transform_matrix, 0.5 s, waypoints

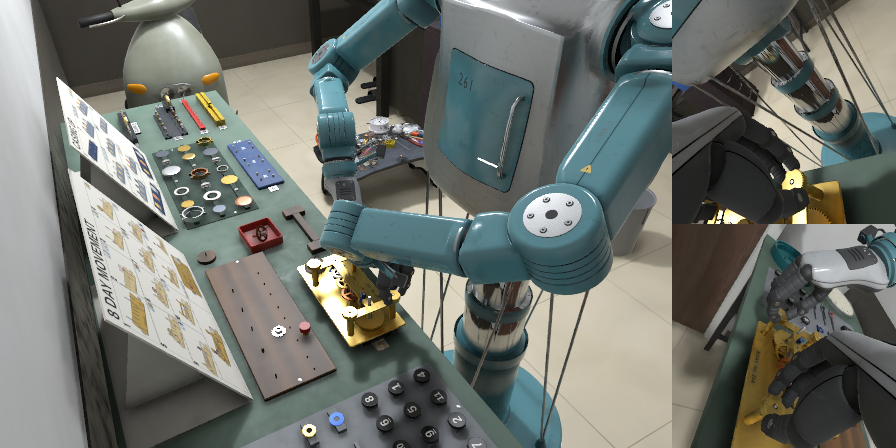R 331 -69 82, -1 -1 -100, 38 93 -1, 16, tips 14 31 124, 24 63 125, 6 61 125. L 331 74 81, 0 -1 -100, 88 47 0, 16, tips 17 -31 124, 24 -63 125, 6 -62 125. Base. Camera 692 640 717, -34 -73 -59, -89 45 -4
right matrix: -0.927 0.375 -0.013 0.331 0.376 0.927 -0.006 -0.069 0.010 -0.011 -1.000 0.082; gripper: 0.016; thumb: 0.014 0.031 0.124; index: 0.024 0.063 0.125; middle: 0.006 0.061 0.125
left matrix: -0.473 0.881 0.003 0.331 0.881 0.473 -0.007 0.074 -0.007 -0.001 -1.000 0.081; gripper: 0.016; thumb: 0.017 -0.031 0.124; index: 0.024 -0.063 0.125; middle: 0.006 -0.062 0.125
base: 0.000 0.000 0.000

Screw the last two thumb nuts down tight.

right matrix: -0.115 0.993 -0.003 0.331 0.993 0.115 -0.002 -0.068 -0.002 -0.003 -1.000 0.082; gripper: 0.001; thumb: 0.016 0.041 0.121; index: 0.023 0.058 0.124; middle: 0.006 0.057 0.123
left matrix: 0.550 0.835 -0.003 0.330 0.835 -0.550 -0.003 0.074 -0.005 -0.001 -1.000 0.082; gripper: 0.002; thumb: 0.016 -0.040 0.121; index: 0.023 -0.058 0.124; middle: 0.006 -0.056 0.123
